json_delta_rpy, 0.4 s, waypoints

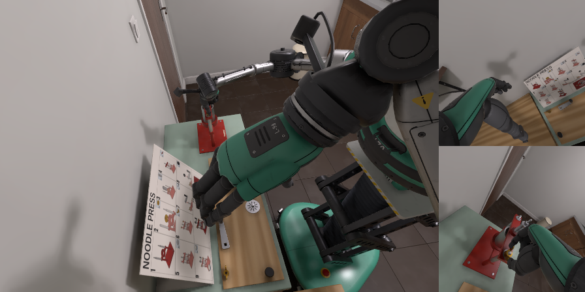R 535 -425 236, 1 -1 -100, -7 -100 1, 10, tips 6 30 123, 16 65 125, 6 45 64, -10 43 57, -21 41 52. L 512 155 562, 0 0 -100, -100 0 0, 96, tips 15 12 123, 21 -106 124, 4 -106 125, -13 -107 122, -28 -104 102. Base. Camera 553 306 837, -4 -66 -75, -98 17 -9

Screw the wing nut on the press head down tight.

{"right": {"position": {"x": -1.8, "y": 0.8, "z": 0.9}, "rotation": {"roll": 0.0, "pitch": 0.0, "yaw": 0.5}, "grip": 0.14, "thumb": {"thumb_x": 8.1, "thumb_y": -3.4, "thumb_z": 1.3}, "index": {"index_x": -1.8, "index_y": 2.0, "index_z": 0.3}, "middle": {"middle_x": 0.0, "middle_y": -1.4, "middle_z": 9.6}, "ring": {"ring_x": 0.1, "ring_y": -2.6, "ring_z": 7.9}, "little": {"little_x": 0.9, "little_y": -1.0, "little_z": 5.2}}, "left": {"position": {"x": -0.7, "y": 0.2, "z": 0.3}}, "base": {"forward": 0.1, "left": 0.2, "turn_left": 0.0}}
